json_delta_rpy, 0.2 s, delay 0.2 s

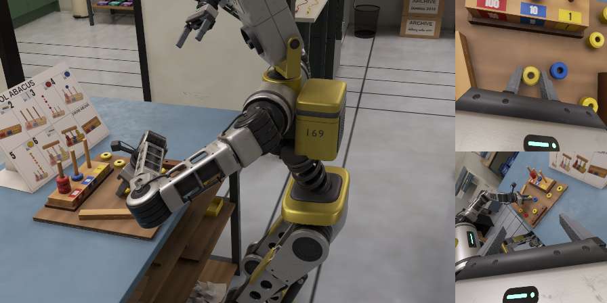R 408 -278 357, 20 79 -58, 77 -49 -40, 110. L 475 138 31, 56 -7 -82, -13 -99 0, 35. Base. Camera -242 1321 885, 28 -83 -48, -95 -30 -3

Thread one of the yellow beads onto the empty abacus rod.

{"left": {"position": {"x": 3.6, "y": -1.0, "z": 15.9}, "grip": 0.22}}
